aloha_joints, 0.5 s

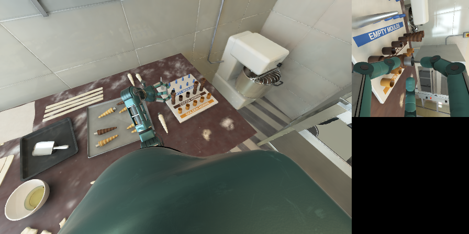R joints 2 27 97 -33 -93 101, 547 -218 929, -1 -94 -33, -64 -25 73, 41, tips 0 -29 152, 25 15 152, -25 14 152. Torso joints 594. Base. Camera 89 -32 1472, 44 -24 -86, -48 -88 0
[0.041, 0.475, 1.684, -0.577, -1.616, 1.767, 0.28, 0.000, -0.029, 0.152, 0.025, 0.015, 0.152, -0.025, 0.014, 0.152, 0.594, 0.000, 0.000, 0.000]

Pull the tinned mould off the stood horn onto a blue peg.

[0.112, 0.377, 1.838, -0.495, -1.411, 1.901, 0.28, 0.000, -0.029, 0.152, 0.026, 0.015, 0.152, -0.025, 0.014, 0.153, 0.594, 0.000, 0.000, 0.000]
